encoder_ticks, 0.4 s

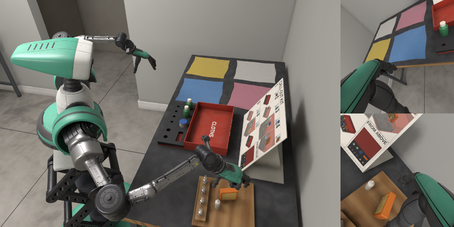R joints 38 74 -21 96 61 -68 28, 543 -473 100, -1 1 -100, 97 -26 -1, 96, tips 15 -12 123, 24 106 124, 6 107 125, -10 41 66, -22 39 59. L joints 53 108 -35 130 88 -59 33, 420 356 190, 0 0 -100, -100 1 0, 96, tips 15 12 123, 21 -106 124, 4 -106 125, -13 -107 122, -28 -104 102. Torso joints 235. Base. Camera 174 -1024 975, 21 75 -63, 95 -31 -5
2478,2894,1810,3141,2744,1271,2369,96,15,-12,123,24,106,124,6,107,125,-10,41,66,-22,39,59,2649,3274,1654,3524,3052,1378,2425,96,15,12,123,21,-106,124,4,-106,125,-13,-107,122,-28,-104,102,235,0,0,2048

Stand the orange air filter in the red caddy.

2466,2892,1805,3138,2733,1288,2375,96,15,-12,123,24,106,124,6,107,125,-10,40,66,-21,39,59,2649,3274,1655,3524,3052,1377,2425,96,15,12,123,21,-106,124,4,-106,125,-13,-107,122,-28,-104,102,235,0,0,2048
